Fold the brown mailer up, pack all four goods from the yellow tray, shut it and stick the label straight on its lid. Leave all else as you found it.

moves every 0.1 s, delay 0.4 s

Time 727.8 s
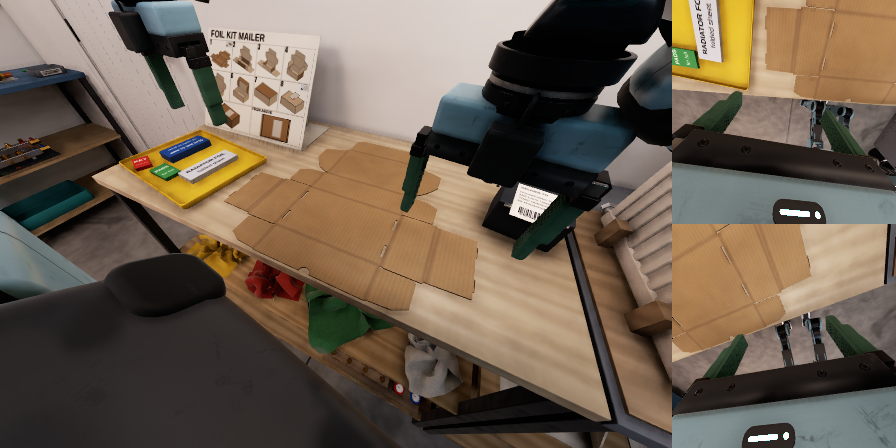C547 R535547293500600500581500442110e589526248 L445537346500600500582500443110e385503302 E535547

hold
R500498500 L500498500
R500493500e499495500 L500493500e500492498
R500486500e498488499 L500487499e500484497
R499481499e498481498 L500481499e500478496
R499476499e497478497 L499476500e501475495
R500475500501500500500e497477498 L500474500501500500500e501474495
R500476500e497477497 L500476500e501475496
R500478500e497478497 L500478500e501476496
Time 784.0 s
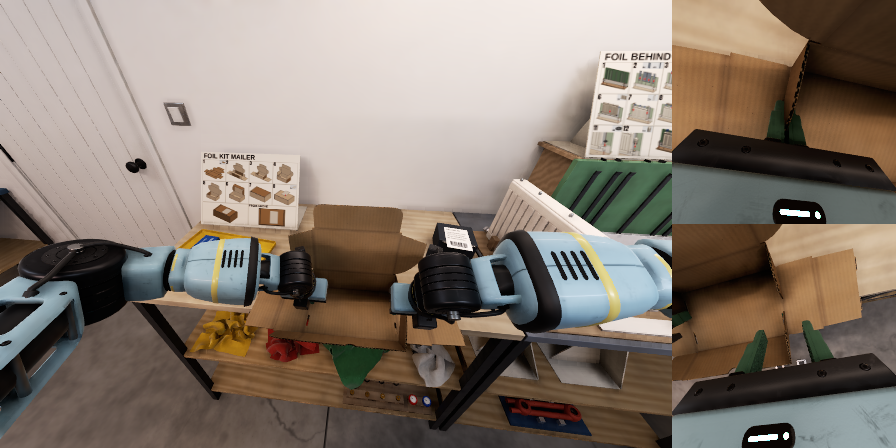C535 R542612325504591542599500490050e612542282 L483637350504592538599500488002e412562304 E505535

R501530513
R501517518
R502506522e493500504
R502505522e493499504
R502507521e493502504
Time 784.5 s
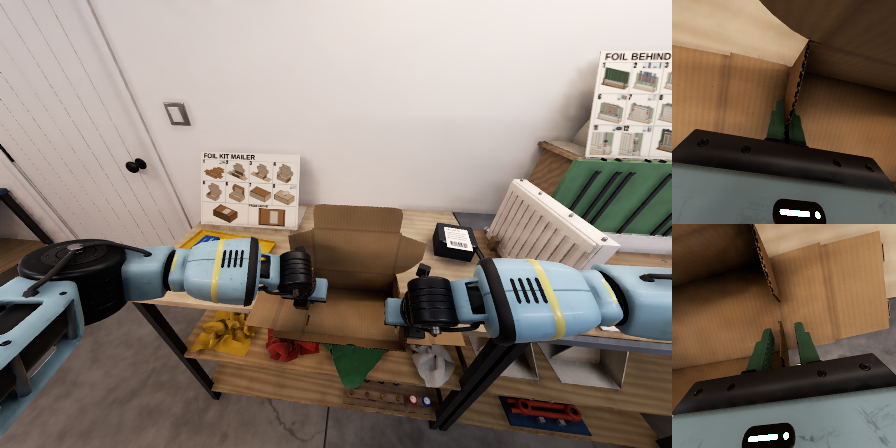C535 R542631330504591542599500490030e609554284 L483637350504592538599500488002e412562304 E505535

R502509518
R502509515
hold
R500504503
hold
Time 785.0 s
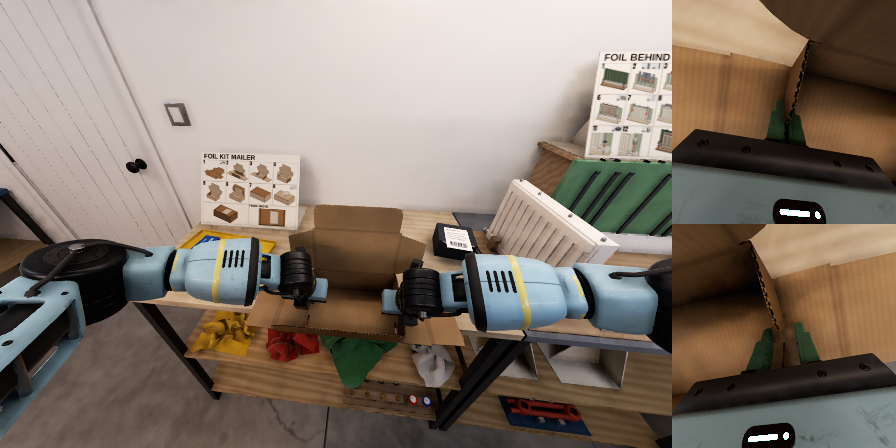C535 R543635341504591542599500490030e605555286 L483637350504592538599500488002e412563304 E505535

R500504502501500500470
hold
R500505501
hold
hold
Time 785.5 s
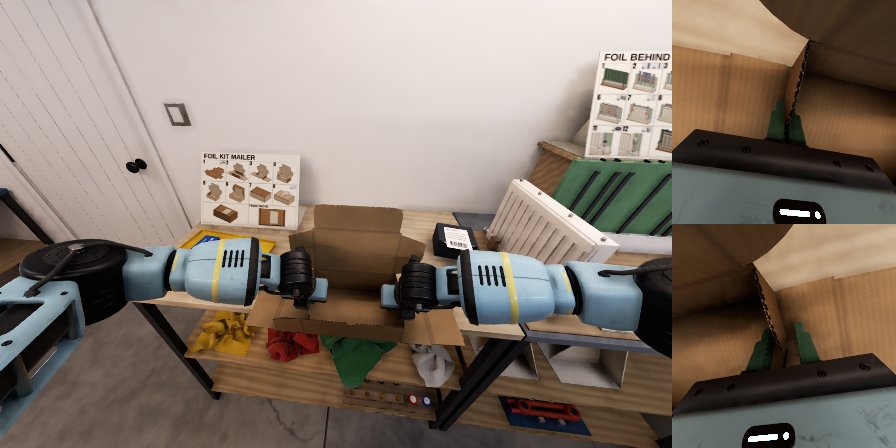C535 R544636345504591542599500490030e604556287 L483637350504592538599500488002e412563304 E505535

hold
R502506500
R502509500
R502511500
hold
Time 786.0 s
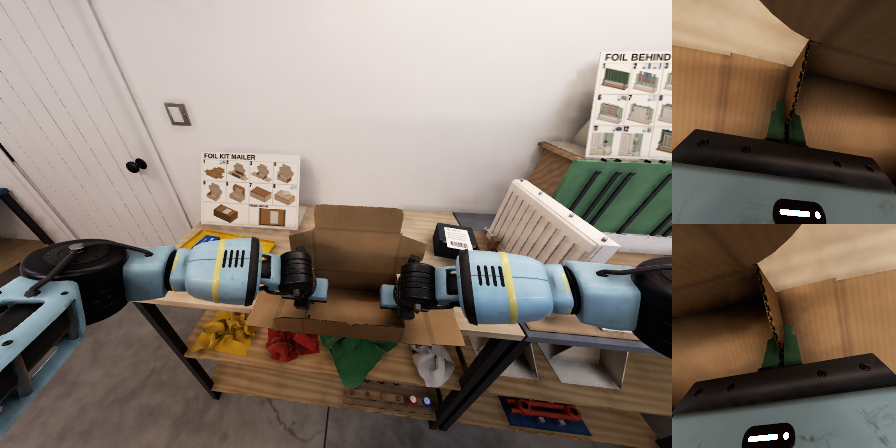C535 R543636345505591542600499491002e603556287 L483637350504592538599500488002e412563304 E505535

hold
L498505499499499500514
L499499499499499500534
L502494502
L507490505500499500536
L513490504
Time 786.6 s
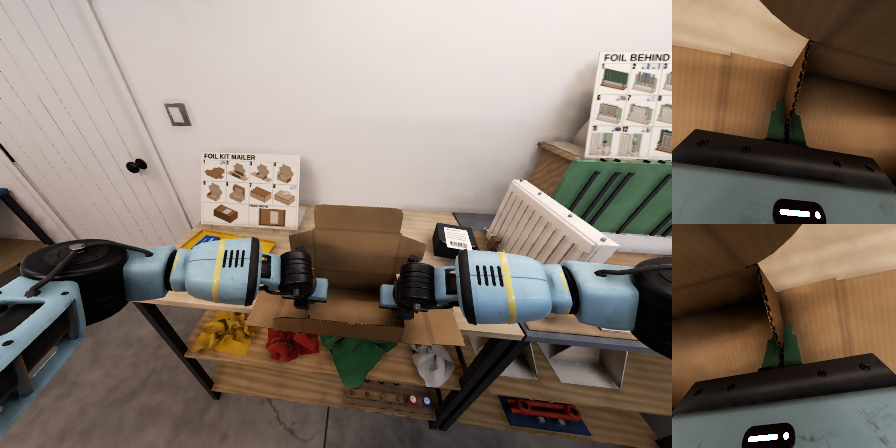C535 R543636345505591542600499491002e603556287 L483637350504592538599500488002e412563304 E505535

L517494502
L521497501501500499500
L525499502502500499500
L527500505
L527500510
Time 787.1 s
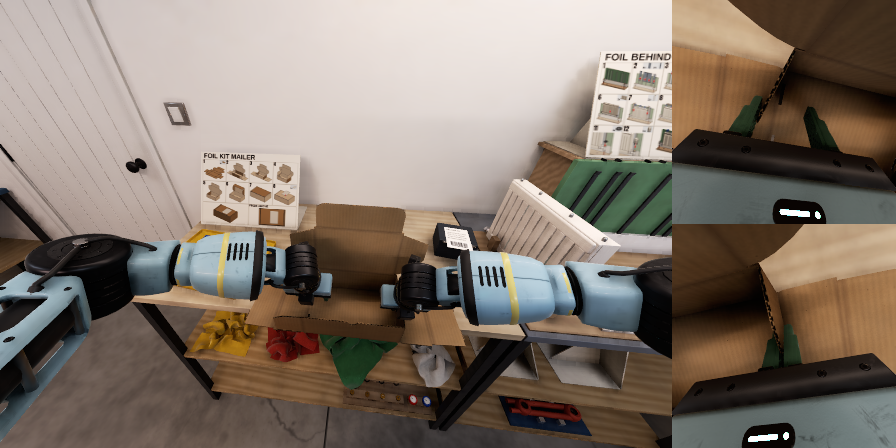C535 R543636345504591542600500490002e604556287 L487633350504593537599500490059e414561305 E505535

L521501515
L514502518
L507501513
L502501503
L496501493
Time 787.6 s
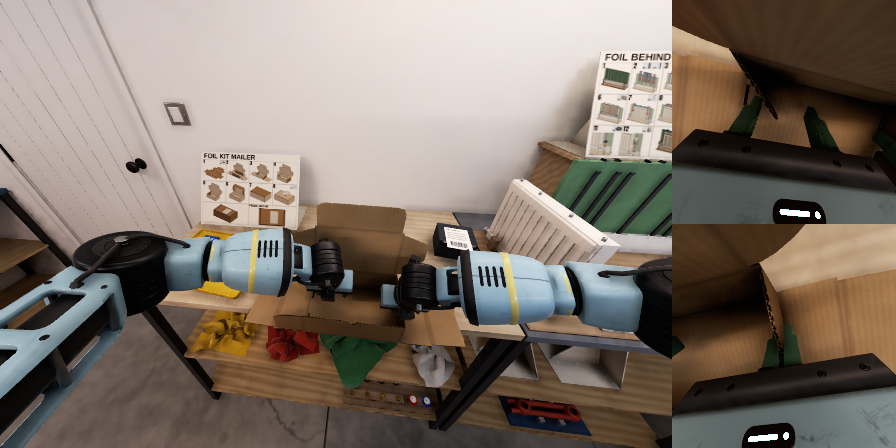C535 R543636345504591542599501490002e604556287 L500632353504592539599500490060e426562307 E505535

L491502487
L485502486
L480502488
L476501495
L476499501
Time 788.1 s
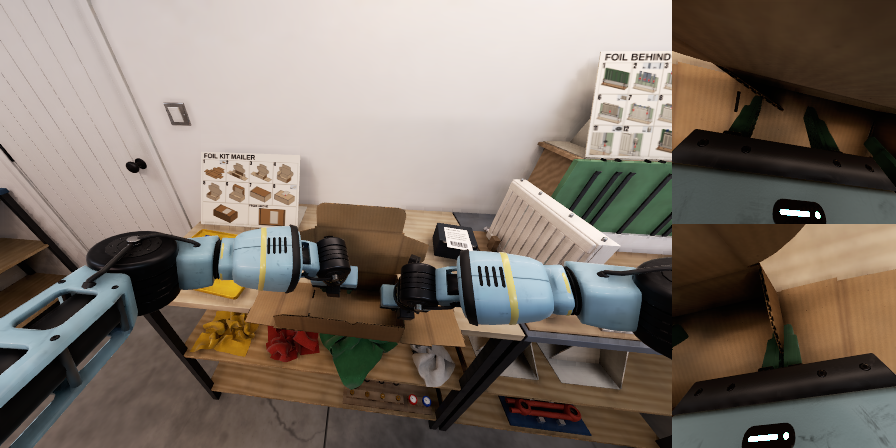C535 R543636345504591542599500490002e604556287 L501632354504592539599500490059e430562308 E505535

L480485498498500501500
L483469490496500501481
L479462483494500501500
L470466477493500501460
L463478469491500501460
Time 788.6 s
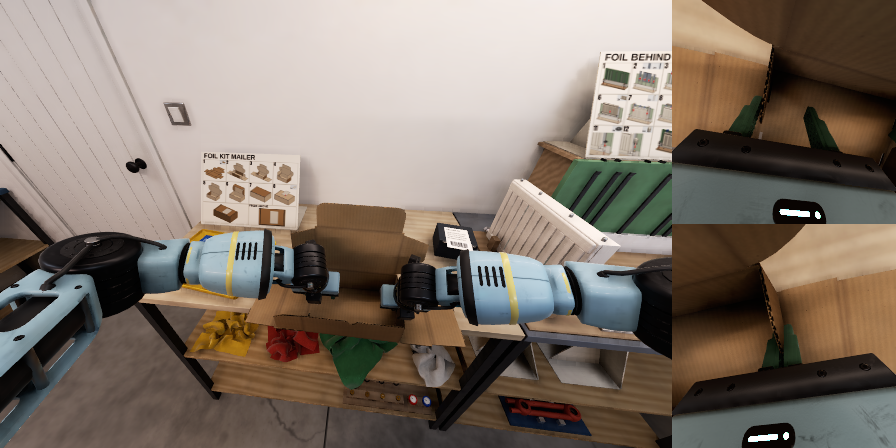C535 R543636345504591542599500490002e604556287 L490632350504592539599500490059e418561306 E505535

L462491462489500501470e463489482
L472500453488500502500e472493485
L484507448488500502500
L494526461491500501500
L500544481494500501500
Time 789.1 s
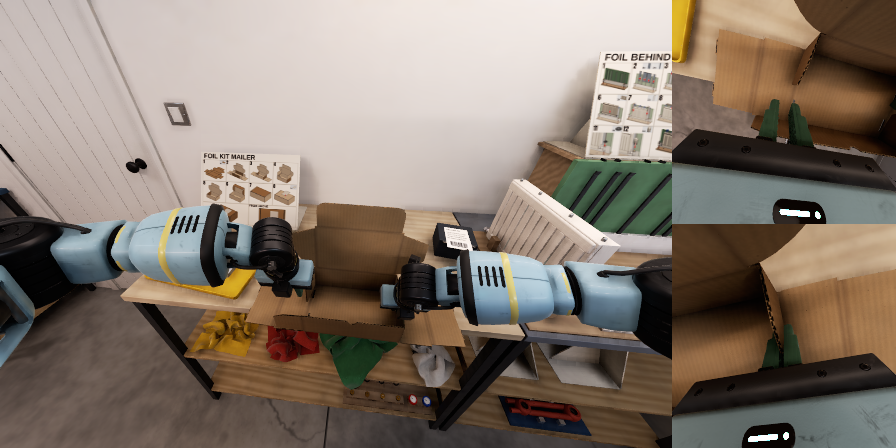C535 R543636345504591542599500490002e604556287 L474615337503596527599500490008e402551301 E505535

L504548500
L506540513
L504522524
L502505532
L509497534
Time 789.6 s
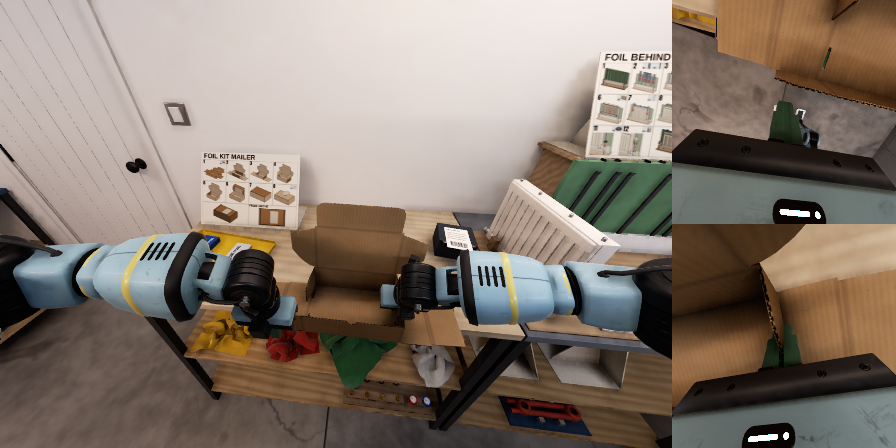C535 R543636345504591542599500490002e604556287 L468628318501599512599500489000e393555296 E505535

L517498530e523497512
L527498522
L533499513
L535500501
L533501491
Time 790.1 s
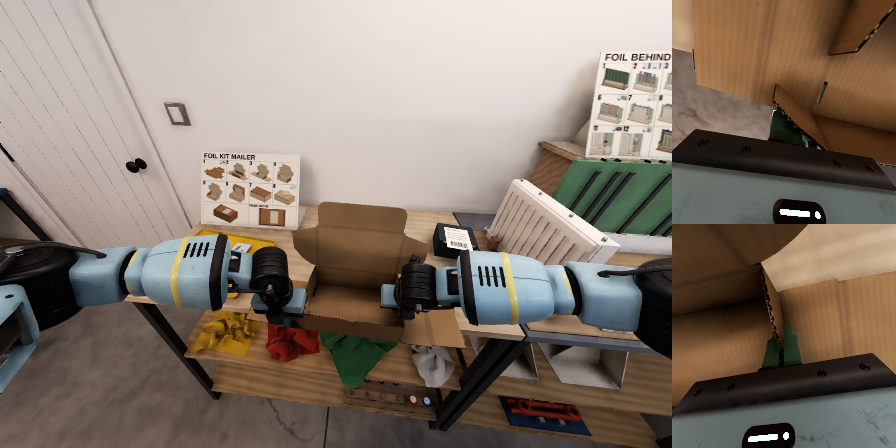C535 R544636345504591542599500489002e604556287 L472635332501599512599500490000e400560299 E505535

L526502482
L518503478
L509503486
L503502496
L497500508
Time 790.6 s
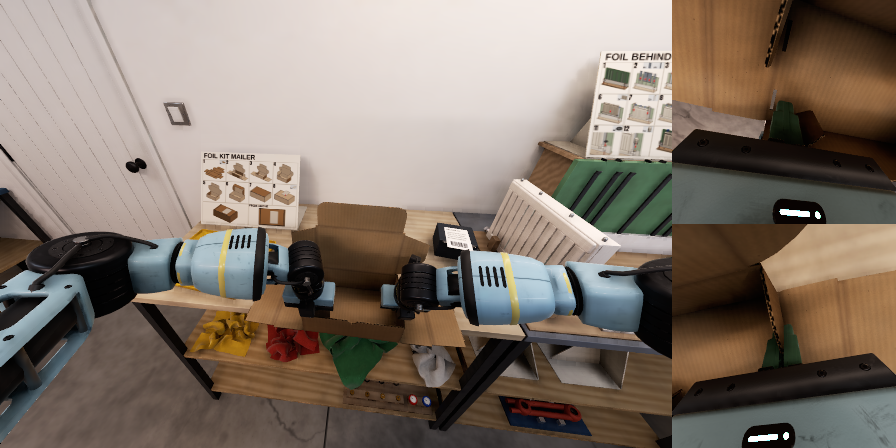C535 R543636345504591542599500490002e604556287 L488634334501599512599500490000e415560305 E505535

L492499517
L484499520
L477500518
L473500512
L470499505501500500500
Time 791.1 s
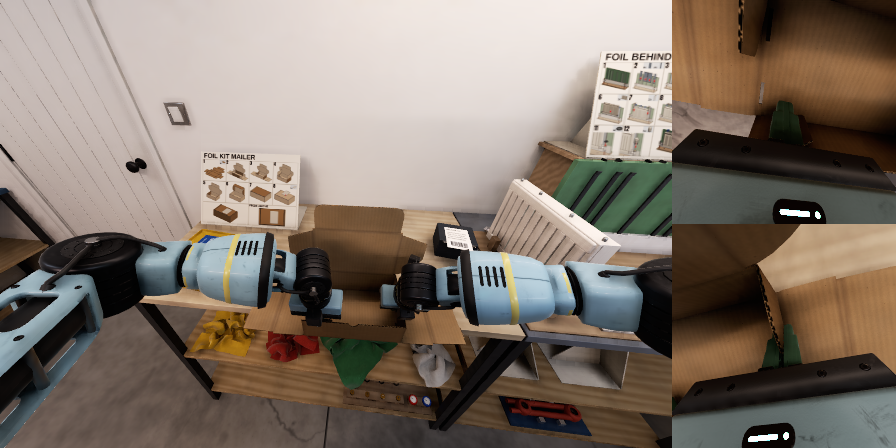C535 R543636345503591542600500491002e604556287 L491635331501599512599500489000e418561306 E505535

L466491497508500499500
L464483490515500498500
L464479481521501496500
L466478474524501494500
L472480473522501494500
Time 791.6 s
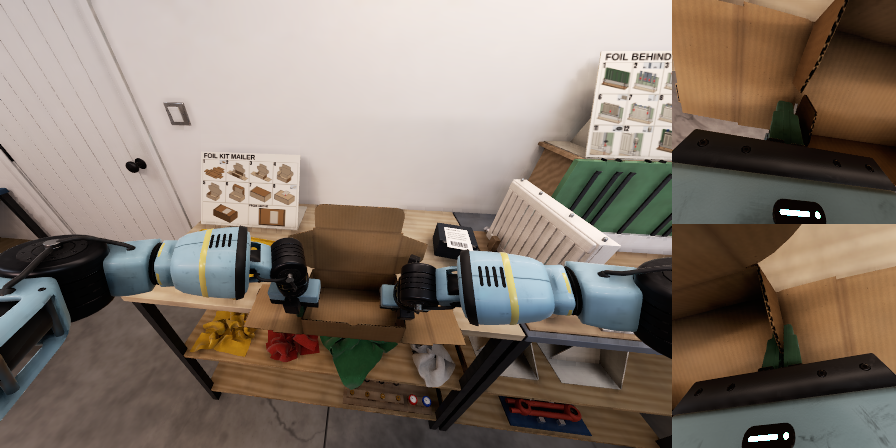C535 R543636345504591542600500491002e604556287 L477633337501599514599500489000e408560303 E505535

L479483476518502495500
L488490486510501497500
L497497495503500499500
L501501501
hold
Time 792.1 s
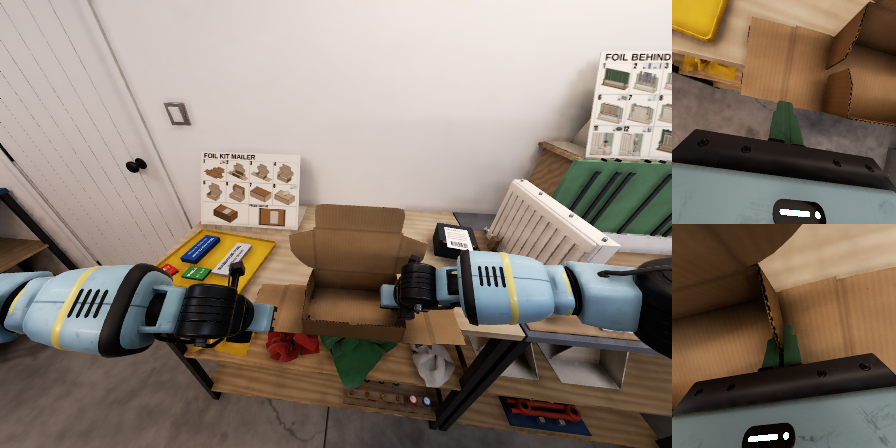C535 R543636345504591542600500491002e604556287 L459622325511585551599495487000e381557286 E505535

L500501502500500500500
hold
L500501501
L492510501502502498500e491501488
L482521501504503495500
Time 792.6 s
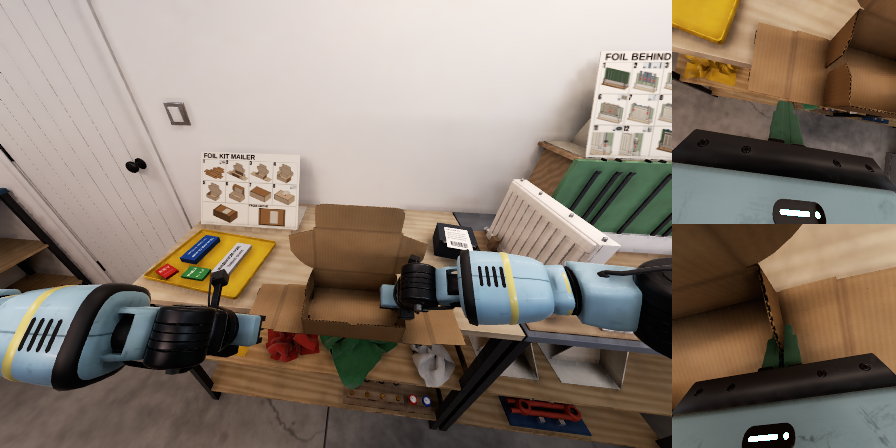C535 R543636345504591542600500491002e604556287 L457620322513582556599494486000e375557280 E505535

L482521500504503495500
L489514500503502497500
L494507501
L495507501501501499500
L495507501501502499500
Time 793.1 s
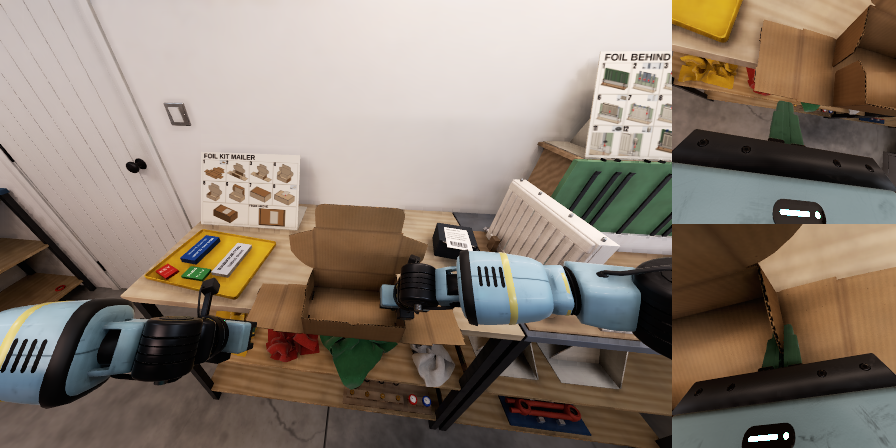C535 R543637345504591542600500491002e604557287 L451626322518579559598490483000e371559275 E505535

L494507501501501498500
L494507501501501498500
L495507501501501499500
L497507501501501498500e496510489
L497507500501501498500e493519481
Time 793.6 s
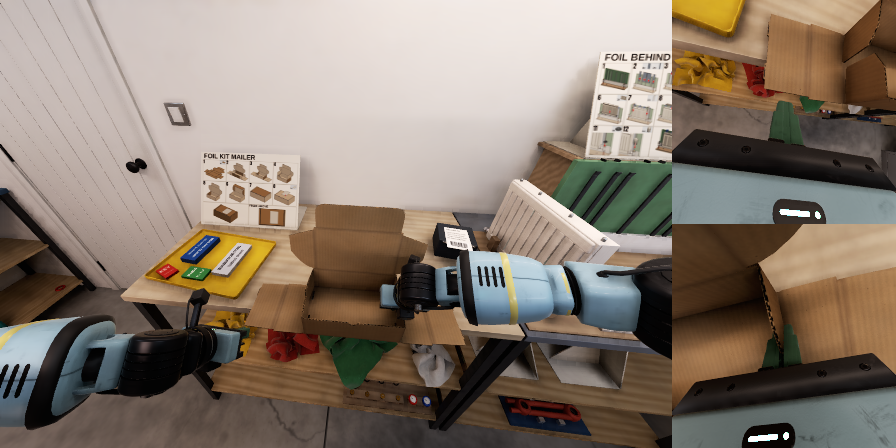C535 R543637345504591542600500491002e604557287 L448630322522576561597488479000e367561268 E505535

L494508502502501499500e494522478
L494509505502501499500e497522480
L497512507501501499500e499523484
L498514507501501499500e501524486
L498513508502501499500e502522487
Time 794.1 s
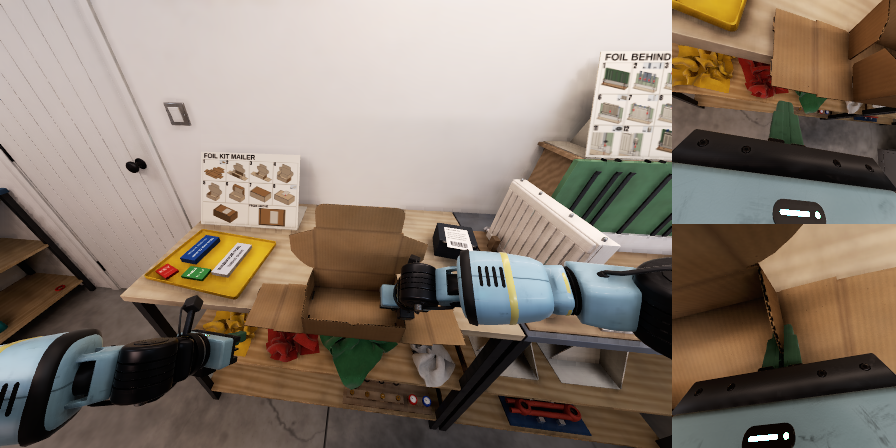C535 R543636345504591542600500490002e604556287 L445634322526574562596485477000e364565261 E505535

L498513509e504520489
L503518515501500499500e509523498
L509525521
L511526523
L509520521
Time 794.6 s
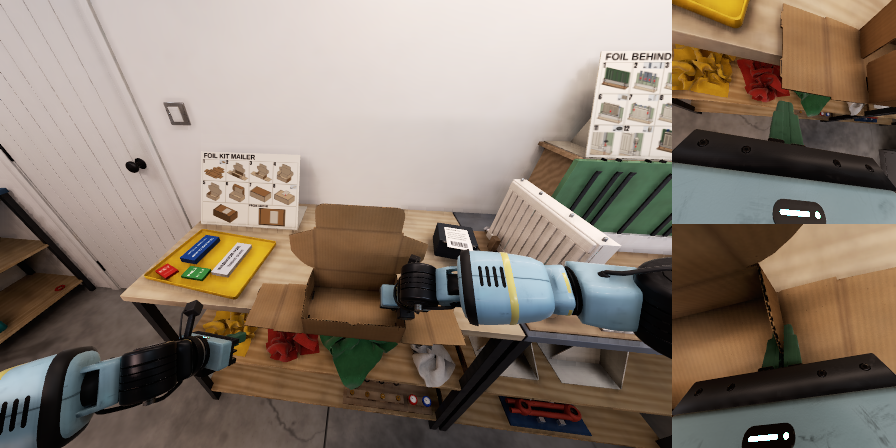C535 R543636345504591542600500490002e604556287 L443640325529572564596484475000e364577253 E505535

L505506513
L501489505
L499479501
L501477499
L503475500500499501500
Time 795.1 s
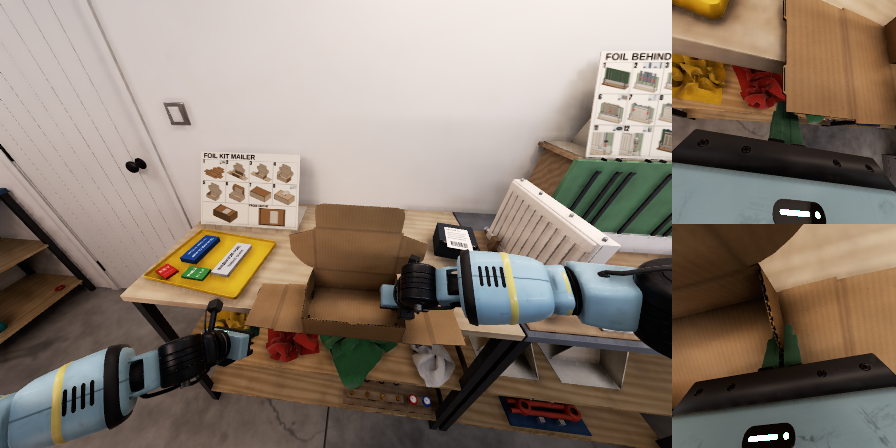C535 R543636345504591542600500490002e604556287 L447651335529571564595483475000e371589256 E505535

L505473500499499502515
L506471500498498502500
L505471500497497503538
L506472499495497505500
L508473499494496506533
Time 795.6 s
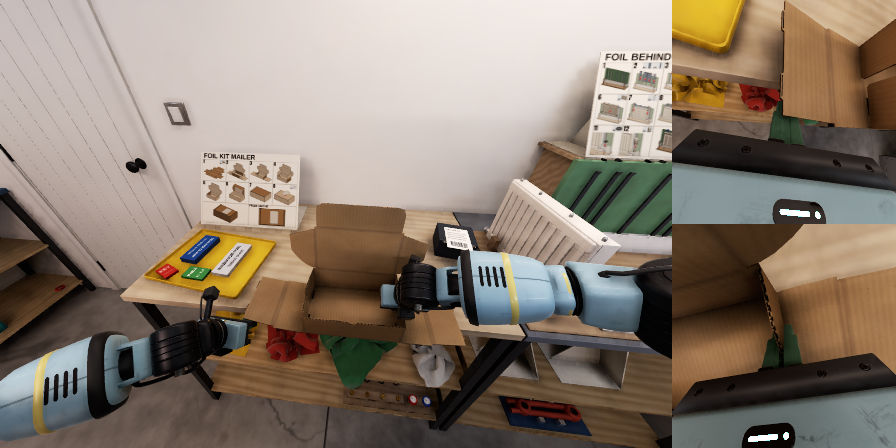C535 R543636345503591542600501490002e604556287 L447639335528571564596484476000e369585257 E505535

L511476499493496506500
L513478498493496505526
R502511499499500497500 L516480498494496505500
L519484497495497505519
L521489497495497504500
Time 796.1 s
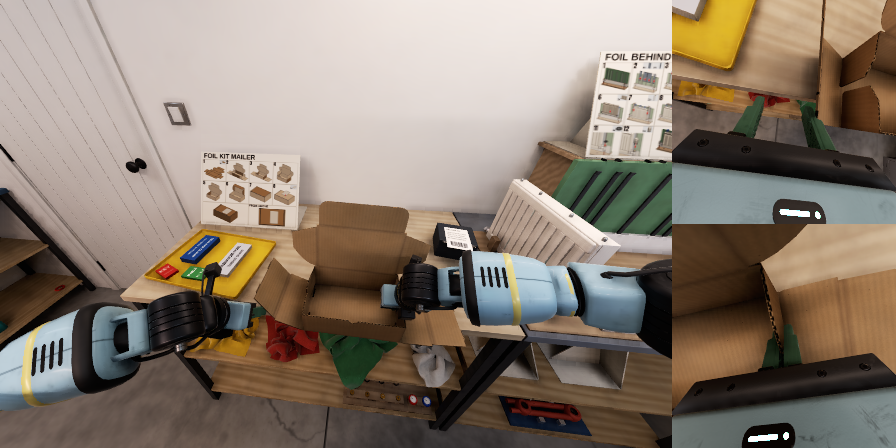C535 R543636345502590543599502490002e604557286 L450623334518578560598491483060e371582264 E505535

L523492497494498504500
L530493502494499503500
L537494507495499502491
L538498512495499501500
L535505515495500500478
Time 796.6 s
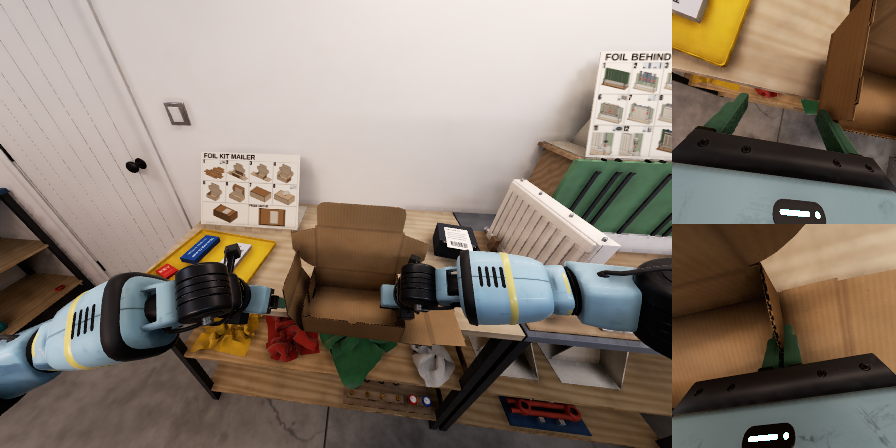C535 R543636345504590543599500490002e604556287 L459614332507585552599498489094e383584278 E505535

L532512520
L529518525499500499497
L521523528
L512525527501499500486
L507527521
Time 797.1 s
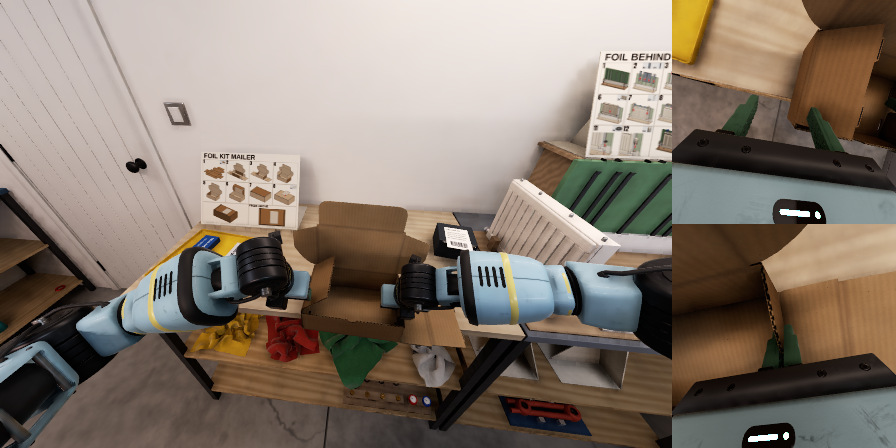C535 R544636345505590543599500489002e604557287 L477613336504590544599500490069e402586292 E505535

L504529515501500500489
L503530508500500500500
L501528503500500501484
L499518501
L497509501500500500490
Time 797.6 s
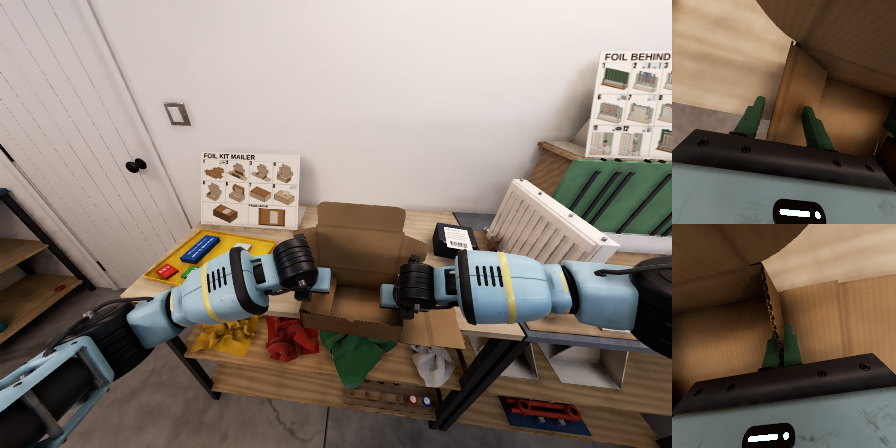C535 R544636345506590542599499488002e603556287 L486625348505590544599500490045e413588295 E505535

L495505501501499500490
L493504501501499501490
L494503501501499502490
L496502501500499502491
L497502501
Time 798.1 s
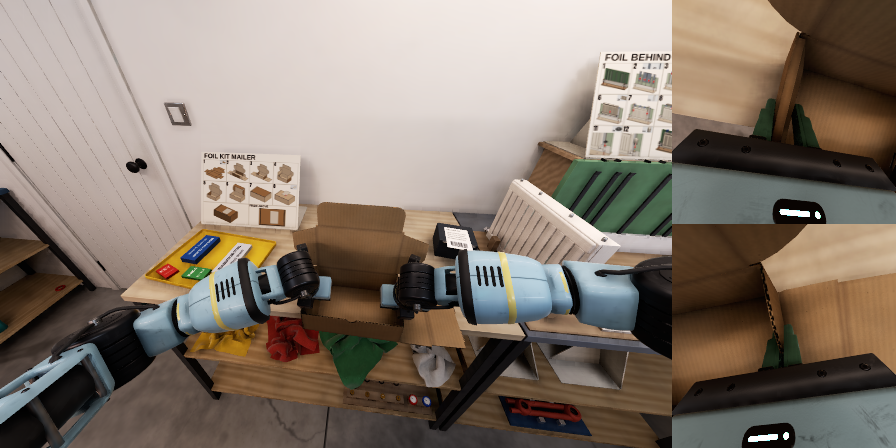C535 R544636345506590542599499489002e603556287 L486633349506590544599499490023e413591294 E505535

L498501501
L499501501500499502496
hold
hold
L500508502
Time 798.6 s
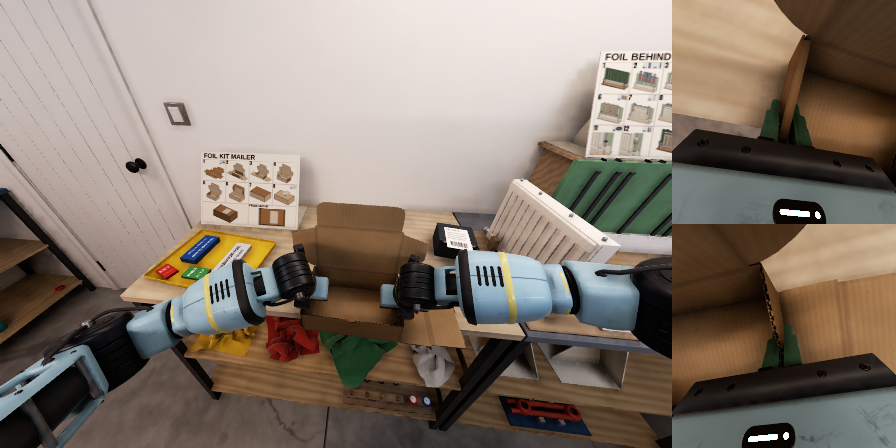C535 R544636345506590542599499489002e603556287 L485632349506589545599498490013e411591293 E505535

L500514502
L500518501e503509496
L500518501e503509495
L500517501
L500517501
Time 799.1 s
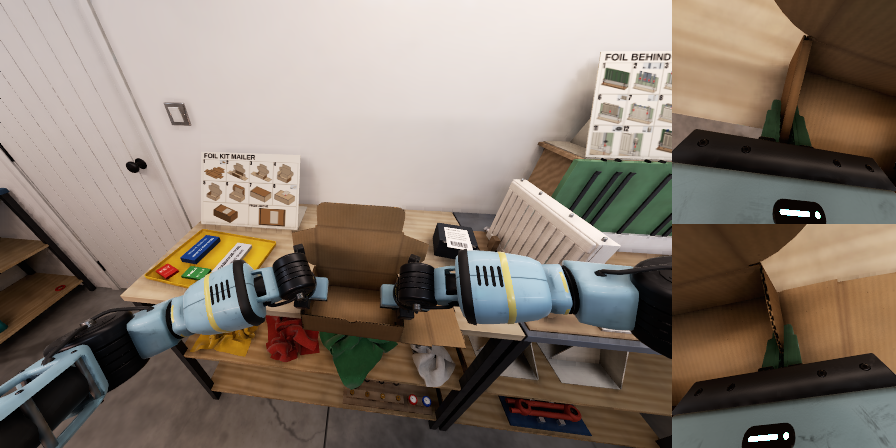C535 R544636345506590542599499489002e603556287 L484633350506589546599499490010e411591293 E505535

hold
L500516501
hold
hold
R500505500499499501519 L500507501500500500495
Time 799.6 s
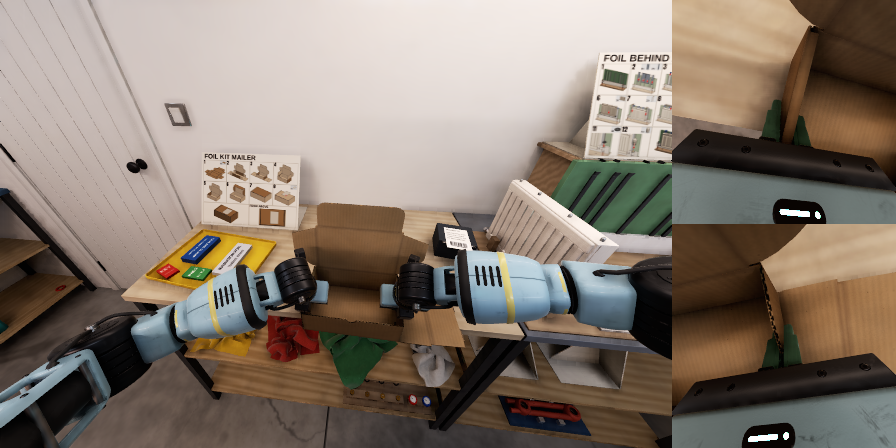C535 R544637346506590542599499489002e603557288 L484636350505589546599500490010e412593293 E505535

R499500501 L500500501500500500495
R499499501 L500499502501499500495
R500496499 L500498502
R499483491
R499468484
R501458477501500501500
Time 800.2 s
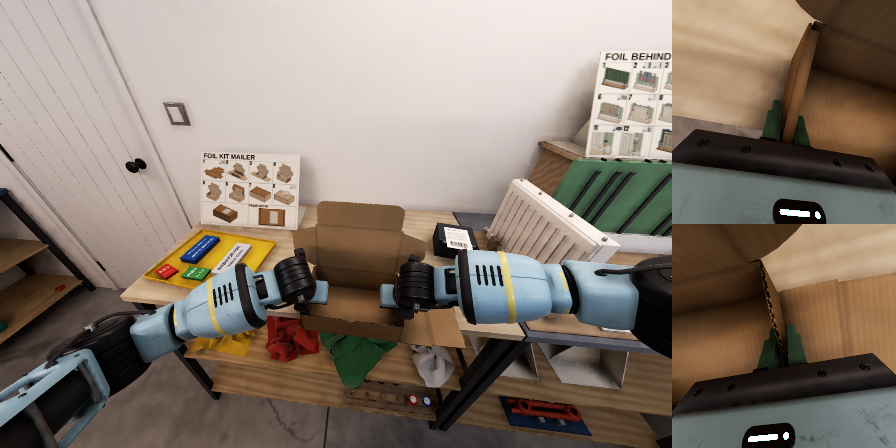C535 R543636345505591542599499490018e603556287 L484636348505590544599500489009e412593292 E505535

R506458471501500500500
R519472465503501499500 L501502499500501500500
R531488460506502499489 L501502499500502500500
R536501457507502501500e541503464 L501501500500502500500
R534507459508500503485e540508459 L500500500500502500500
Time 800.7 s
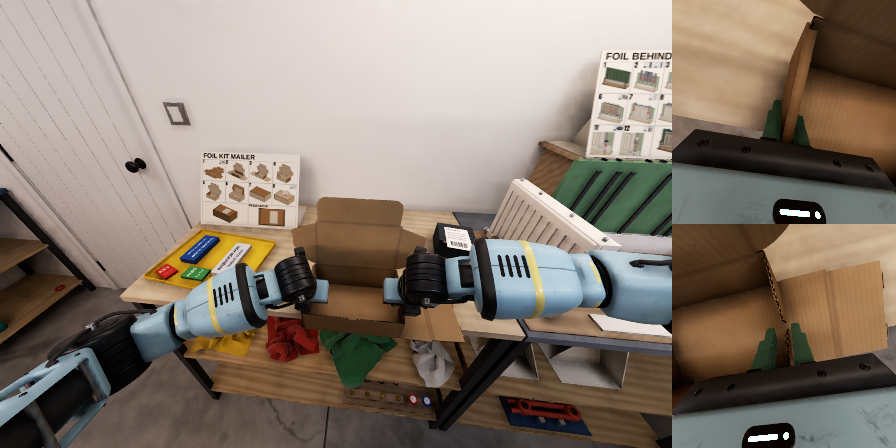C535 R543623339504590543599500490021e608549284 L484635349504589545600500490009e412592292 E505535

R527511465507498503500e534511461 L500501500500502500500
R519511474506498503500 L500502499
R510507486 L500507500500501499500
L500512500
L499512500
